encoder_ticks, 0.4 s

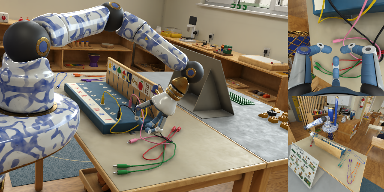R joints -16 76 -63 92 65 93 -17, 440 -100 802, -34 40 -85, 55 -65 -52, 26, tips 0 -21 133, 18 11 132, -18 10 132. Torso joints 526. Base. Camera -364 -764 1244, 73 62 -30, 67 -73 12
1866,2911,1332,3094,2789,3111,1850,26,0,-21,133,18,11,132,-18,10,132,526,0,0,2048

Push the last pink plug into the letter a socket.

1823,2936,1342,3005,2670,3095,1701,26,0,-21,132,19,10,132,-19,10,132,527,0,0,2048
